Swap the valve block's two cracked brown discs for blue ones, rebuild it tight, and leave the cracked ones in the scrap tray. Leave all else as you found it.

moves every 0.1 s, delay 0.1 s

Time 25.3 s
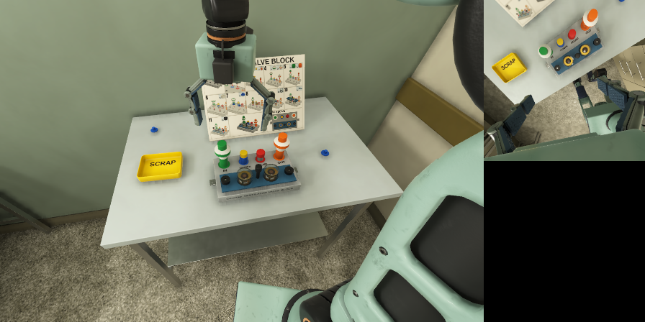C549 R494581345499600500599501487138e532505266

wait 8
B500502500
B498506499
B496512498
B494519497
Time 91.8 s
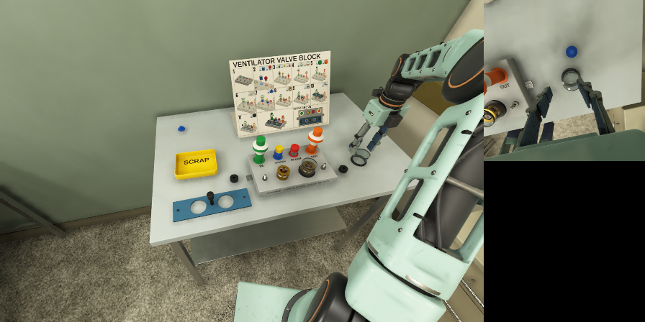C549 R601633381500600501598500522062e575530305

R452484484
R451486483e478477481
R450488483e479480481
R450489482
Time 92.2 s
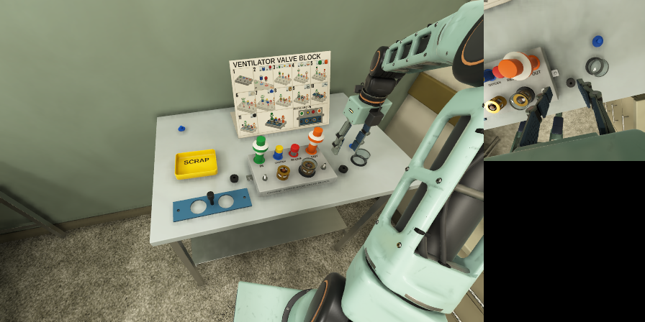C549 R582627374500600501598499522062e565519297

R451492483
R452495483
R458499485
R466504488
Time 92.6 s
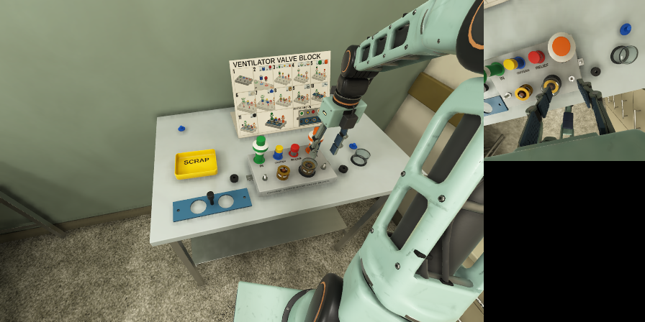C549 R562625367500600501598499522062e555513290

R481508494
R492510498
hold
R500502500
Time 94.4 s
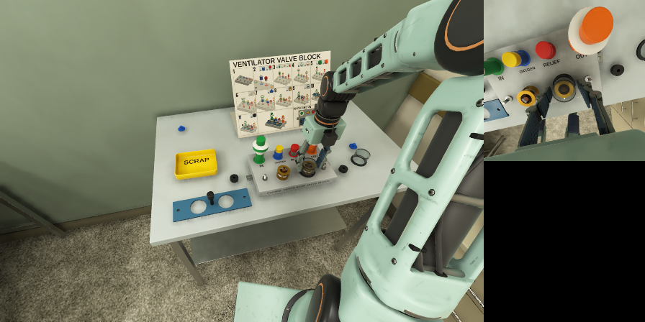C549 R557638365500600500598500522060e556515295

hold
hold
hold
R499499500500500500494
R499493500
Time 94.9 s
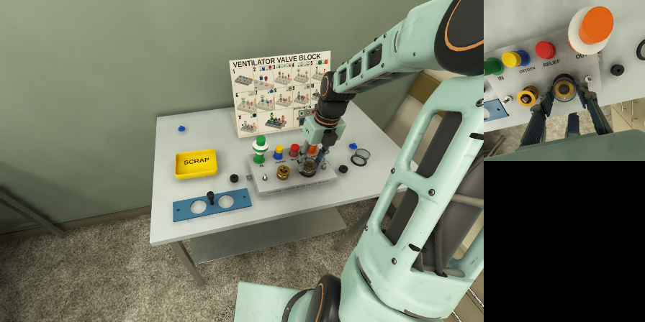C549 R557638365500600500598500522049e556515295

R500486500
R501478500
R502473501
R512478500
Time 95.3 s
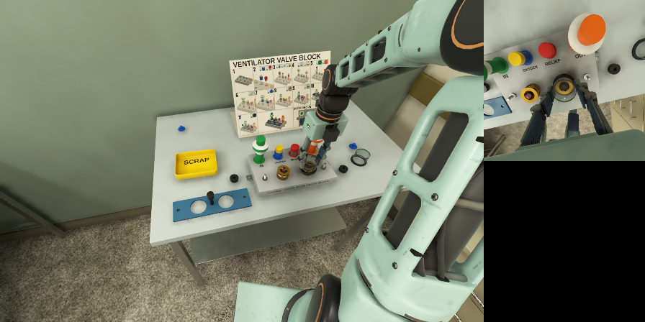C549 R557631365500600500598500522049e554513291

R525487499
R540496499
R549503499
R552508499
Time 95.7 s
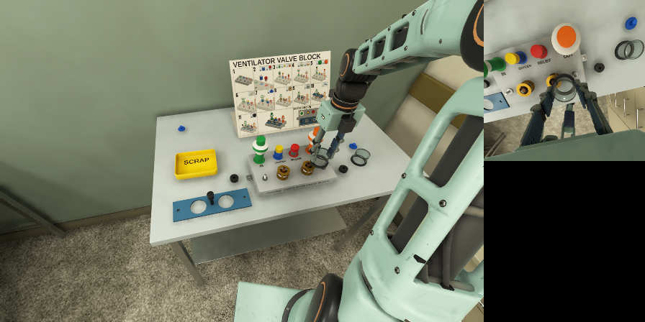C549 R570626365499600500598501522049e559514290

R552511498
R552514498
R551516499
R549519499
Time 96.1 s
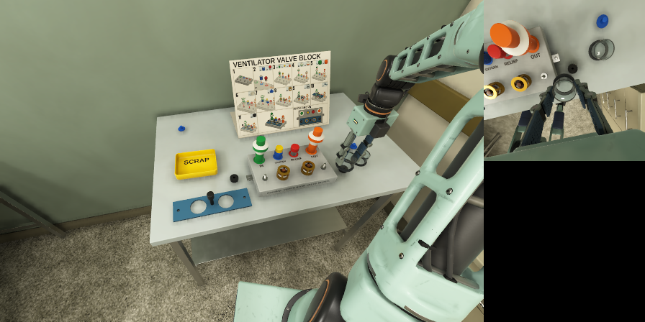C549 R592631365499600500598501522049e569519293

R545522499e527517508
R535525499
R524525499
R511520500
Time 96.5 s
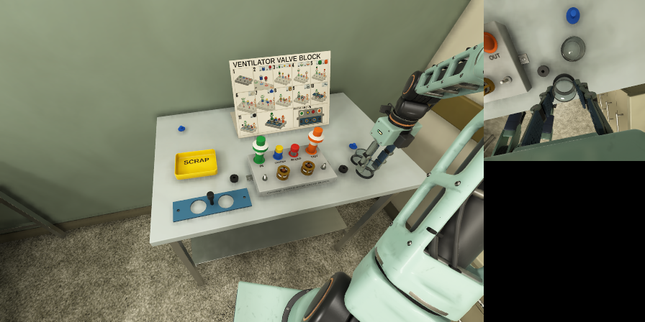C549 R610641364499600500598501522049e579526297

R503513500
R500507500
R500503500
R500501500
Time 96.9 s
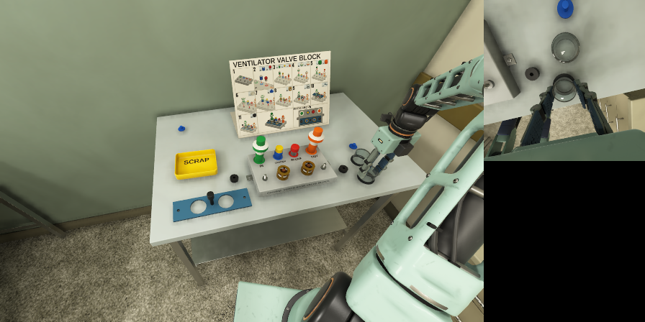C549 R612646364500600500598500522049e580528299

R499501500500500500513
hold
hold
hold
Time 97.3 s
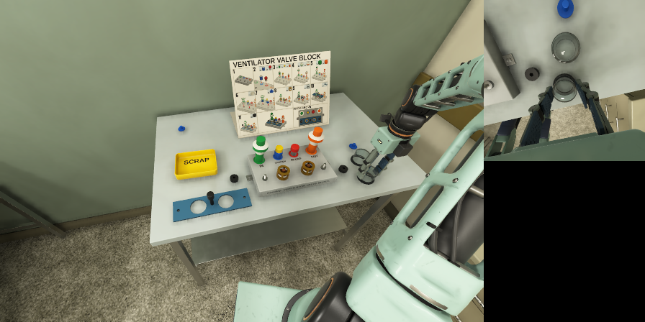C549 R611647364500600500598500522062e580528299

hold
hold
R500487500
R499475500500500500492
R490472500
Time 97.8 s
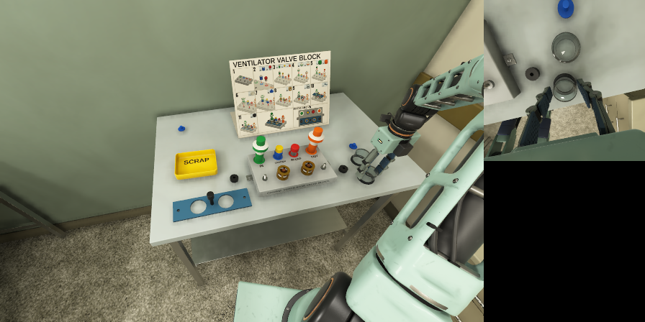C549 R611643364500600500598500522062e578526297

R478477501
R465481501
R456484501
R452487501
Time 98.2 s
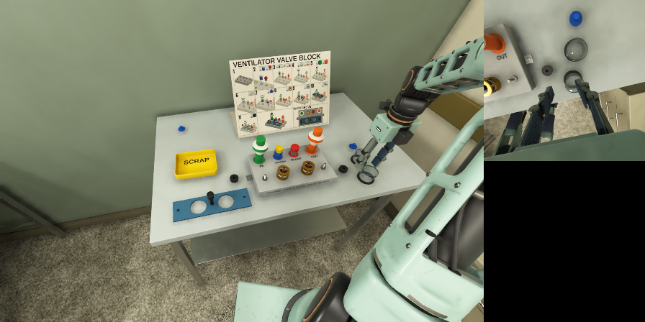C549 R600633364500600500598500522054e570519293

R452489502
R451491502
R450492501
R451495501
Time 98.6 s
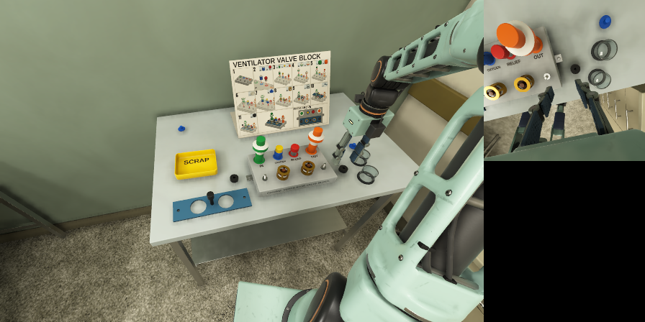C549 R579629365500600500598500522054e560514291

R453498501
R460503501
R469507501
R483510500
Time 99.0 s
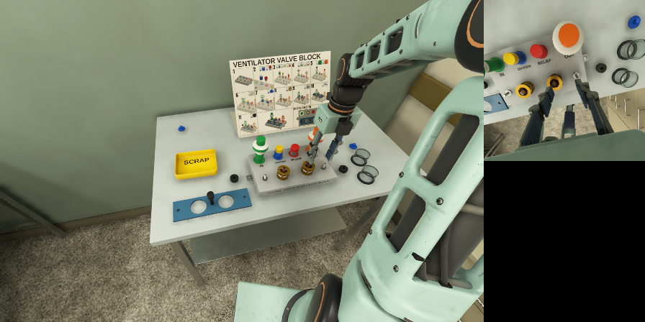C549 R560629365500600500598500522054e554513291

R494509501
R499506500
hold
hold
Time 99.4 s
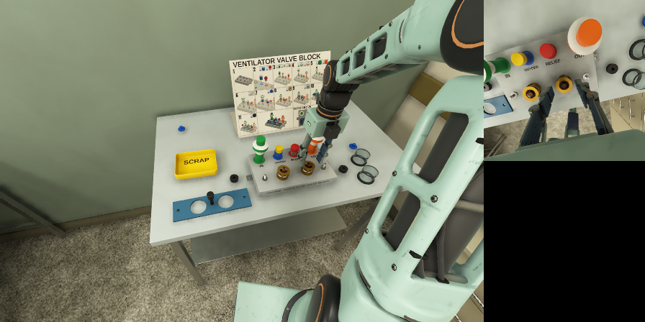C549 R557632365500600500598500522054e554514292

hold
hold
R500507500
R500514500
R500519500
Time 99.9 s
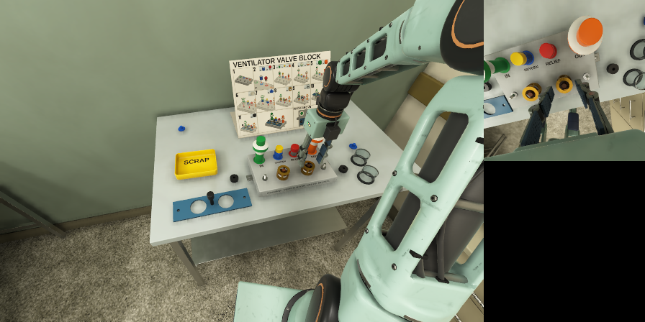C549 R557634365500600500598500522054e555515294

R500518500
R500513500
R500506500
hold
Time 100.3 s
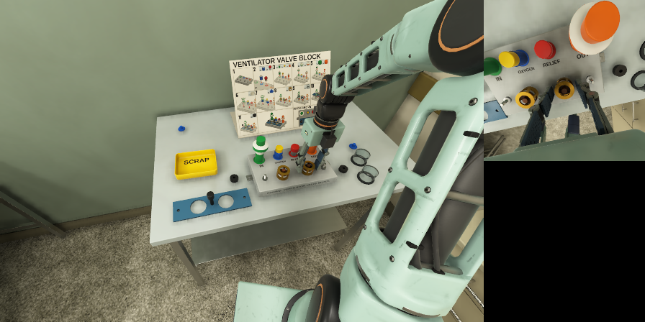C549 R557641365500600500598500522054e556516296

R500500500
R500500500500500500476
hold
R500500500
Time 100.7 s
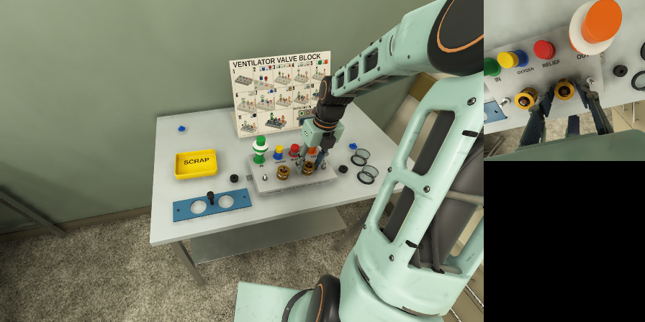C549 R557641365500600500598500522048e556516296

hold
hold
hold
R500499500
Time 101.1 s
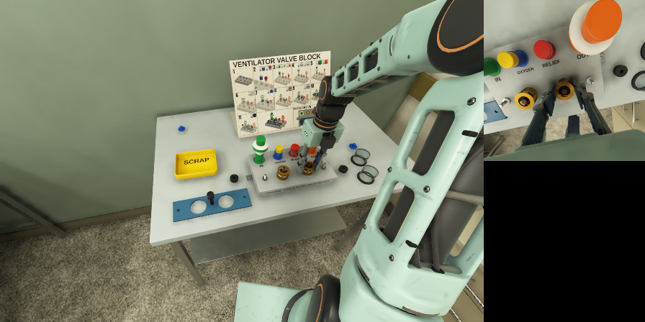C549 R557641365500600500598500522041e556516296

R500493500
R501485500
R505477501
R510473502
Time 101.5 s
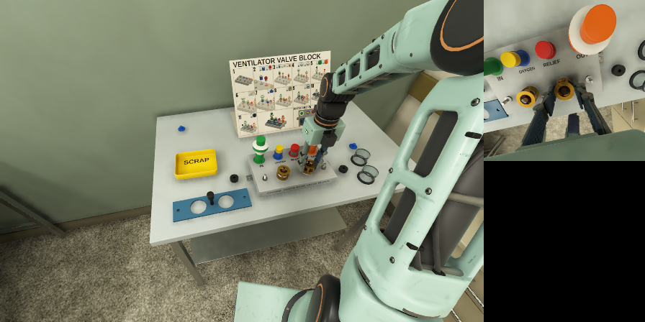C549 R557636365500600500598500522041e555515294

R521476505
R530485509e513503500
R538497515
R542507521
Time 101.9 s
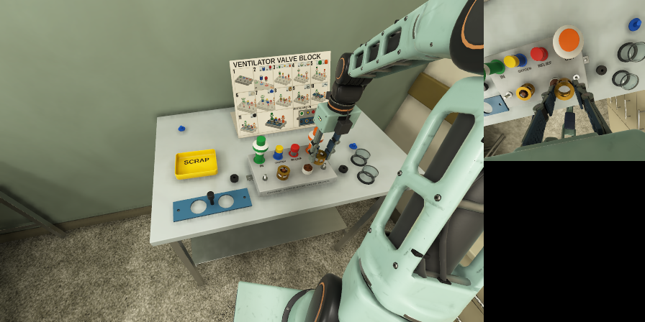C549 R568628368499600500598501522041e560516294

R540515527
R536520532
R530525534
R524527535
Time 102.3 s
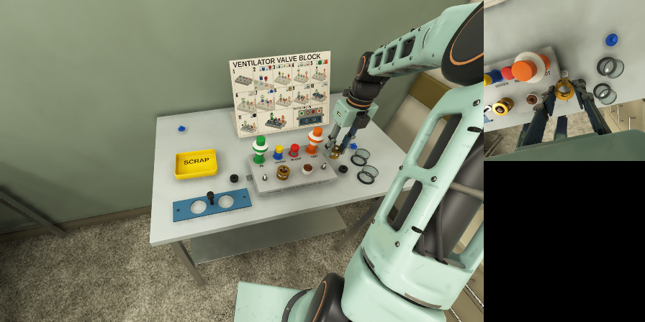C549 R585636382499600499598501522041e569527306

R516528530
R510526523
R505519512
R501513504
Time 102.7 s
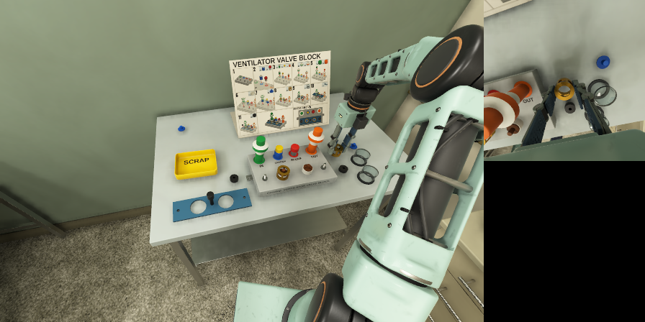C549 R591646392499600499597501522041e573538316

R499507500
R499504500
hold
R500501500500500500513
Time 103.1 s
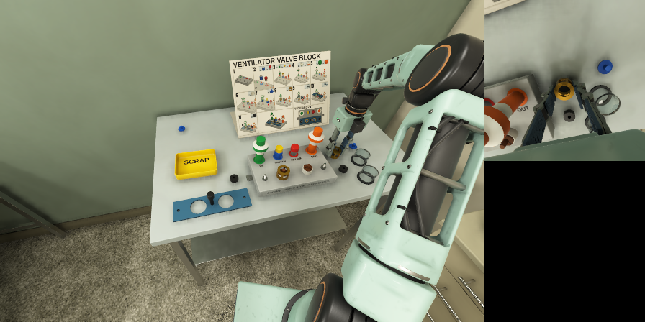C549 R591649392500600500597500522041e573539316

hold
hold
hold
hold
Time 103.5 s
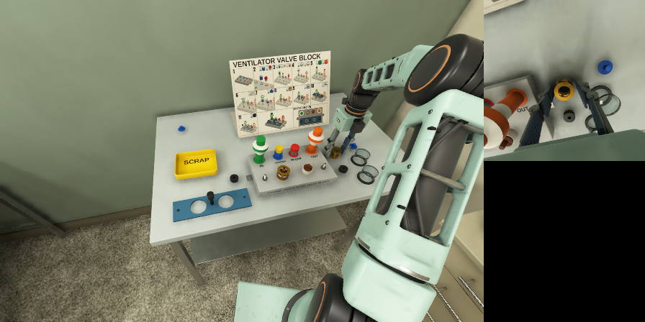C549 R591649392500600500597500522054e573539316

hold
R500488500
R499476498
R496471491
R491475481
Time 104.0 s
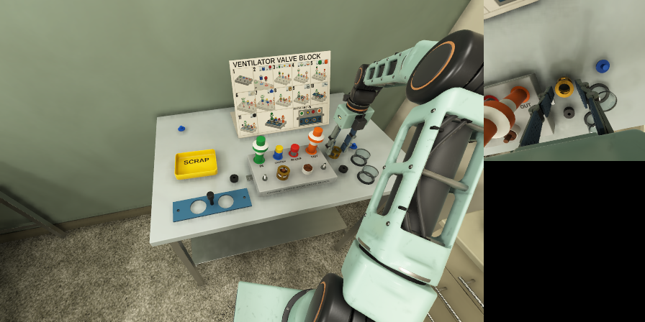C549 R590643391500600500597500522054e572535313

R483479470
R476481461
R470483459
R466486461
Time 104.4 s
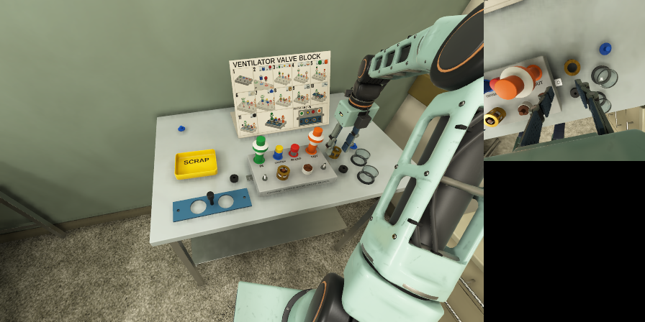C549 R582634378500600501598500522054e565521300

R460488466
R456490471
R452492477
R450494483
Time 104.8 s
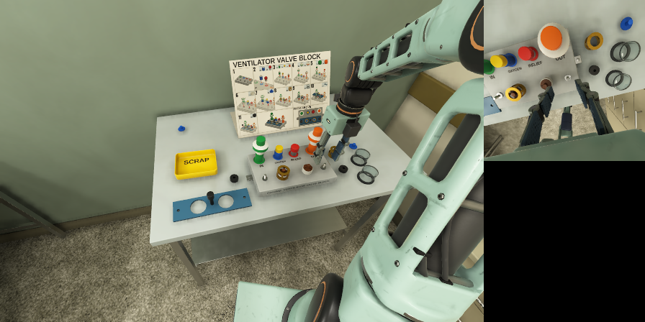C549 R565629363500600501598499522054e554512288

R448497490
R448500495
R455503500
R464506502
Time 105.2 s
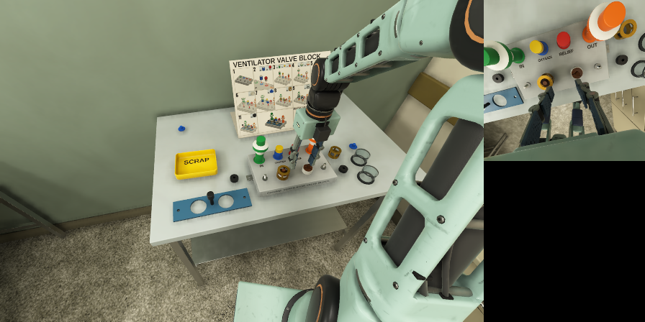C549 R543628359500600500598500522054e547510286

R479510502
R492510501
R499506501
R500502500
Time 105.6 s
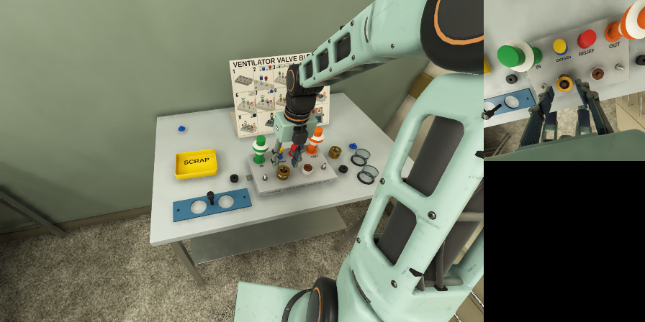C549 R535632360500600500598500522054e546511289

hold
hold
hold
R500507501
R501514501e506505509
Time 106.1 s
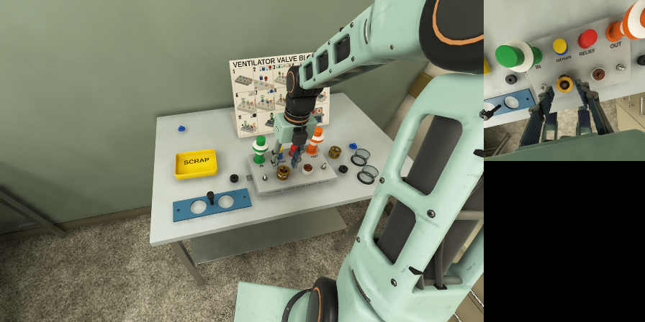C549 R535632360500600500598500522054e547512290

R501520500
R500519500
R499513500
R500506500
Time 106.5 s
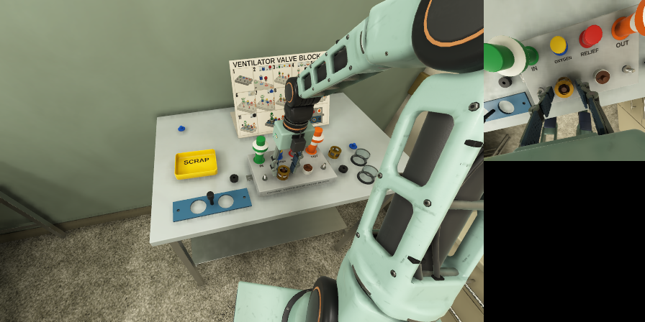C549 R535640360500600500598500522054e549514294

hold
hold
R500500500500500500476
hold
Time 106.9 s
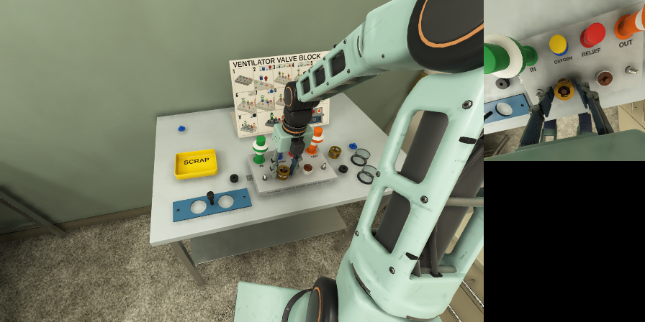C549 R535641360500600500598500522054e549514294

hold
hold
hold
hold
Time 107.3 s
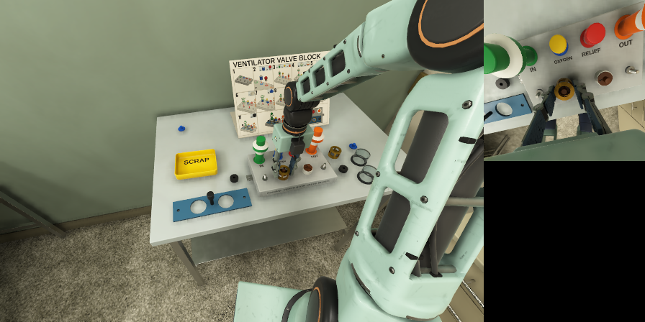C549 R535641360500600500598500522041e549514294

R500499500
R500493500
R499485501
R493479502
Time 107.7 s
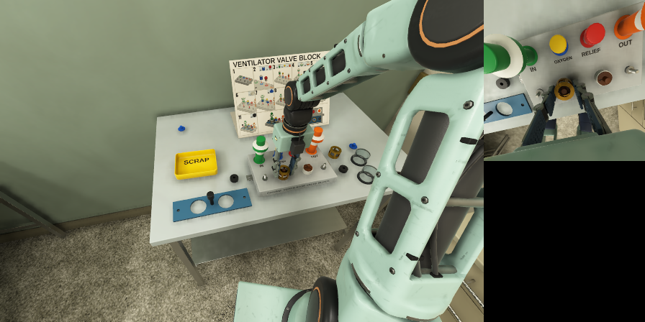C549 R535639360500600500598500522041e548513293

R485477504
R471481503
R459489501
R452498498
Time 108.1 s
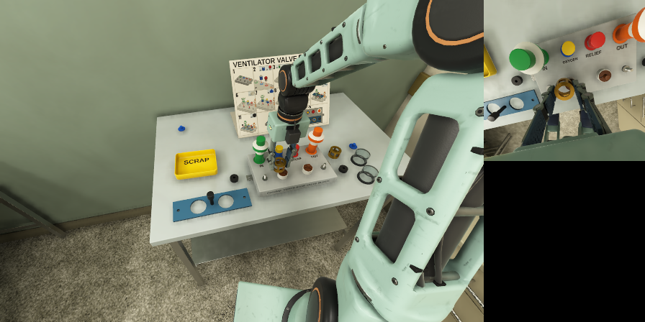C549 R526630361500600500598500522041e544512291

R449504496
R452508499
R457511505
R464514513
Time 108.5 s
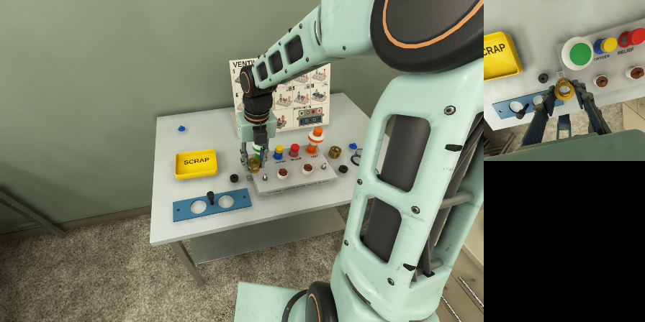C549 R505632360500600500598500522041e537514297

R471515520
R478517529
R484520534
R489522532
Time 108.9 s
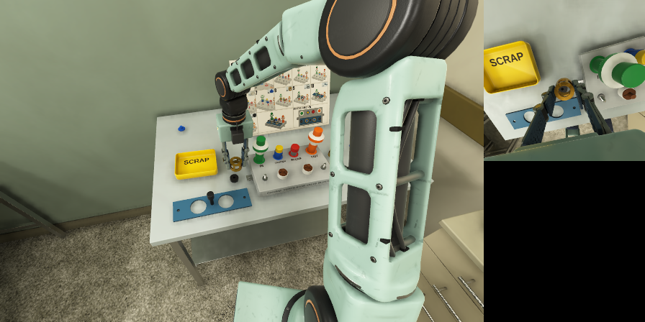C549 R493641372500600499598500522041e532524310

R495521524
R499516513
R500512504
R500507500
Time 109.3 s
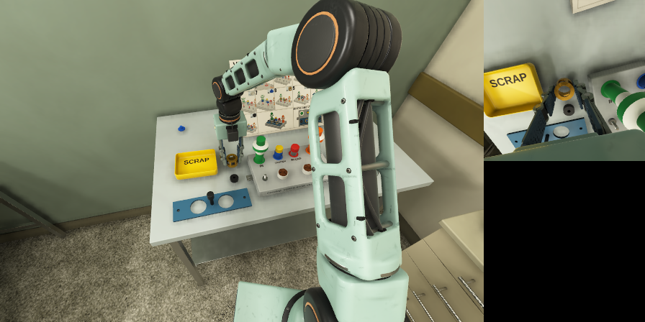C549 R491648379500600499597500522041e531530317

R500504499
hold
R501501500500500500513
hold
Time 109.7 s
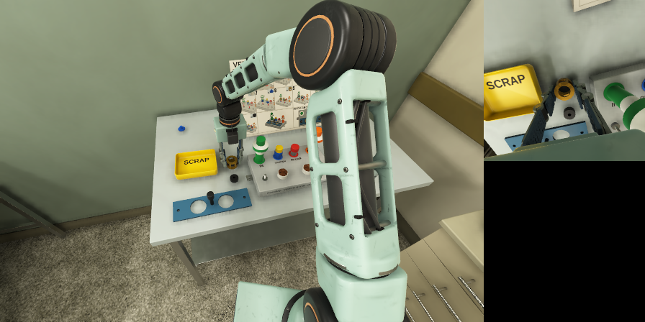C549 R491649379500600500597500522041e530530317

hold
hold
hold
hold
R500495500
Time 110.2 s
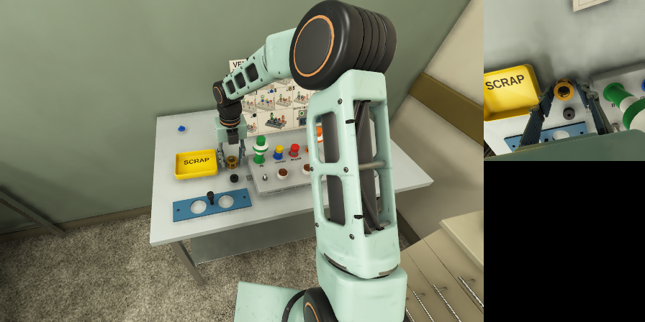C549 R491649379500600500597500522054e530530317

R500490500
R500483500
R500479498500500500470e505492492
R502480488
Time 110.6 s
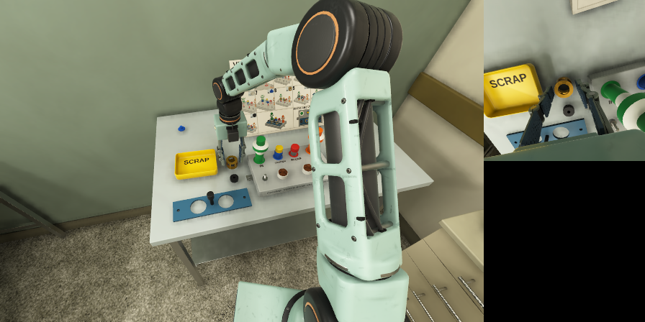C549 R491644378500600500597500522054e532528315

R506485475
R512487463
R517487456
R522489459
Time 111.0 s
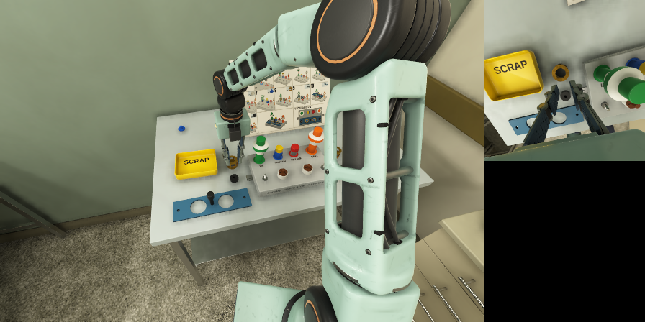C549 R495637366500600500597500522024e535517302

R524491467
R527492476
R530491484
R534492493
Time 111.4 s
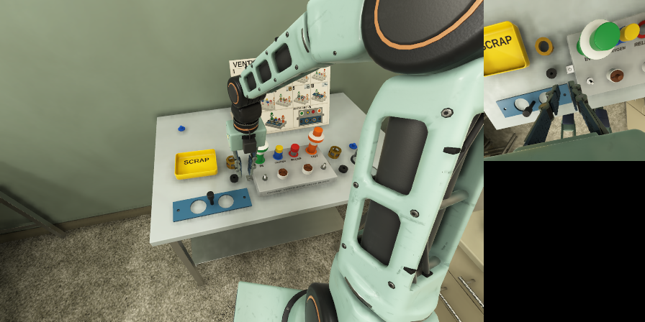C549 R508633353499600501598500522024e539511289

R538492500
R542493508
R546493515
R548494520
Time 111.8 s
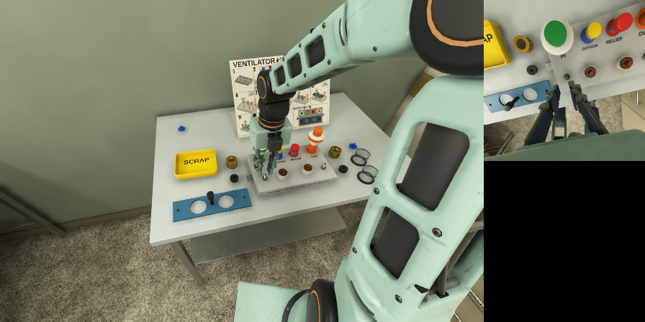C549 R523630355499600500598501522024e544510286

R549495521
R549497520
R548499517
R543502511
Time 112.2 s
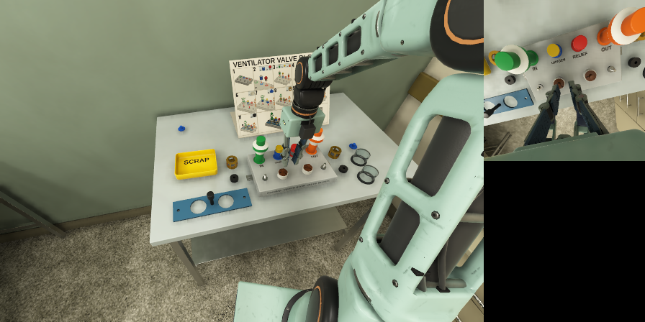C549 R547628364499600500597501522024e550512290

R536505504
R521508500
R508509500
R501506500
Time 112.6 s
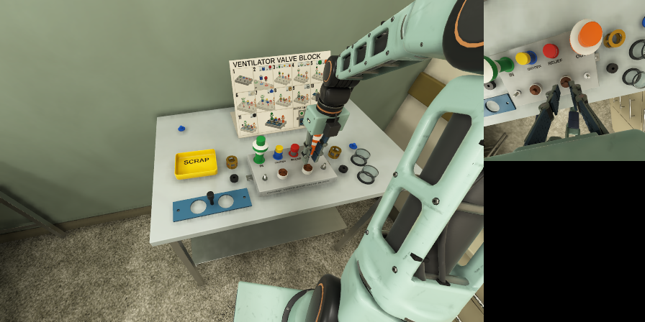C549 R557630365499600500598501522024e554514292

hold
hold
R499500500
hold
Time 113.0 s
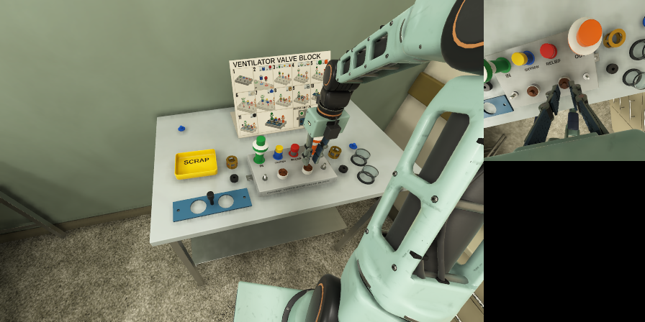C549 R557631365500600500598500522024e554514292

hold
hold
R500511500
R500519500
R500516500
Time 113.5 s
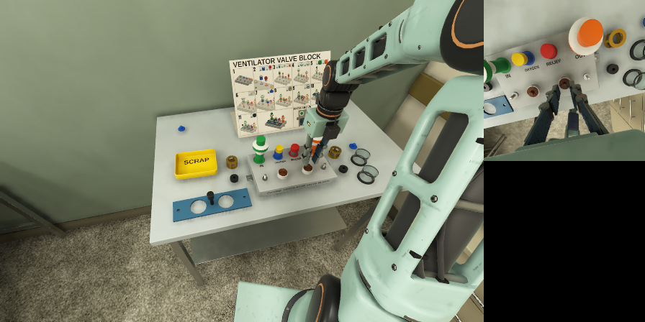C549 R557634365500600500598500522024e555515294

R500506500
hold
hold
R500500500500500500484
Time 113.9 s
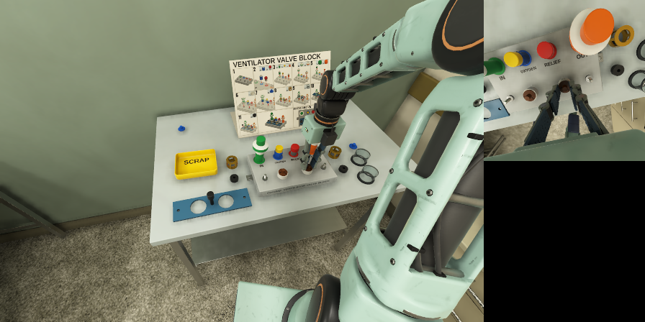C549 R557637365500600500598500522024e555515295

hold
hold
hold
hold
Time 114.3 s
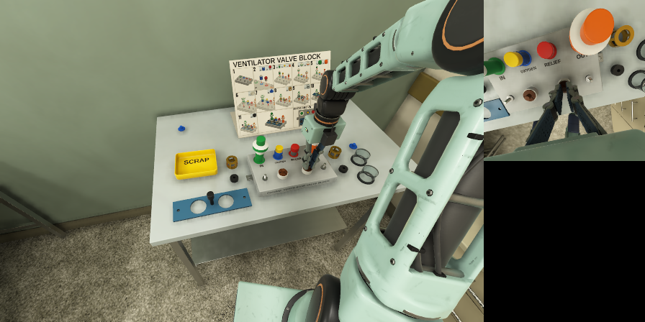C549 R557637365500600500598500522011e555515295

hold
R500499500500500500497
R500495500500500500497
R499489500500500500497
R491485497500500500497
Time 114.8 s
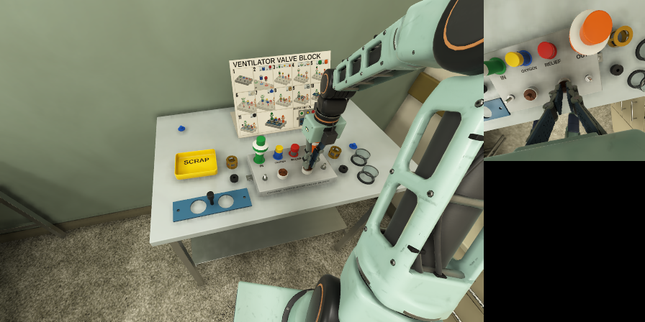C549 R557635365500600500598500522011e555514294

R480484494500500500497
R466486490500499499497
R455488488500500499497
R449492488500500500504
